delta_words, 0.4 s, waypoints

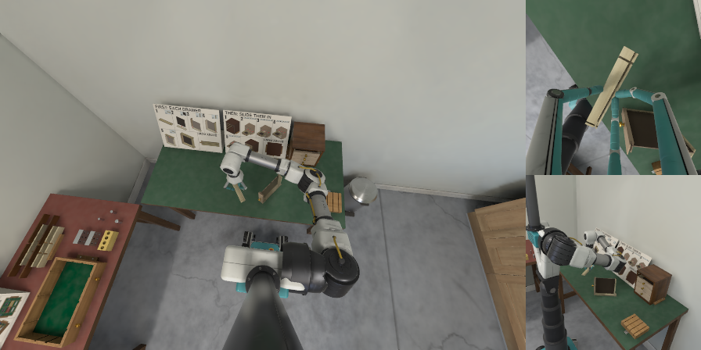R -139 1032 371, 0 100 -1, 91 1 42, 18, tips 0 -29 199, 9 6 196, -4 7 196. Base. Camera 1181, 0 92 40, 100 0 0

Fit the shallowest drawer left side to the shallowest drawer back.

R right 73 up 74 away 9 tipnear 1 ccw 42 close 15t500524493i502487498m498482497 B500500500
